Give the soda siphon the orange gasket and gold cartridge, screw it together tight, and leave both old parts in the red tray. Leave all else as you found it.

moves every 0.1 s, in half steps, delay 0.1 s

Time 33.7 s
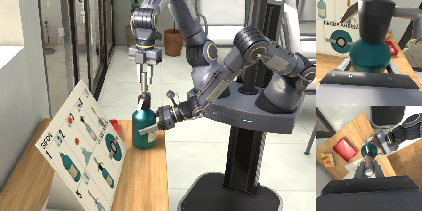C526 R492628566500600500591500458027e513549639 L488675566407538496496500600089e580587550

R507434487500508500500
R509470467500518500500
R512514440500532500500
R516552419501546501500
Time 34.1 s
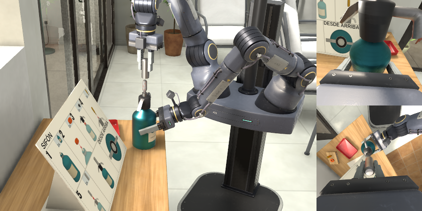C526 R493618561500600500586499449027e511550634 L488675566407538496496500600089e580587550

R518576410500558500500
R518590413499568501500
R517598417499576501500
R516604422499578501500
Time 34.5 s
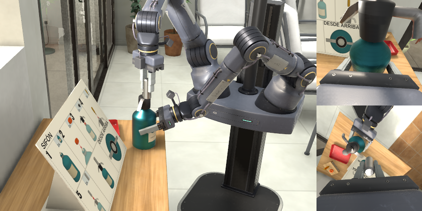C526 R496635542500600501556500417027e507557615 L488675566407538496496500600089e579587550

R513606430499578501500
R512610437499578501500
R511616444499576501500
R510618454499570501500
